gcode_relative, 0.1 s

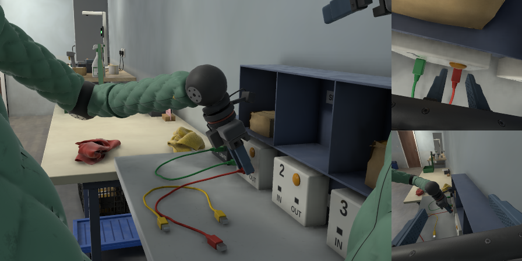R 603 -312 374, 34 93 -16, 93 -31 20, 110. L 681 64 52, 45 -8 -89, -19 -98 -1, 34. Camera 174 -656 327, 46 86 -22, 89 -46 1

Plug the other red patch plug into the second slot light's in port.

T1 G91 G1 X0.0 Y-0.1 Z0.0
T2 G91 G1 X-8.7 Y0.2 Z10.2 A0.0 B0.1 C-2.2 S33.7
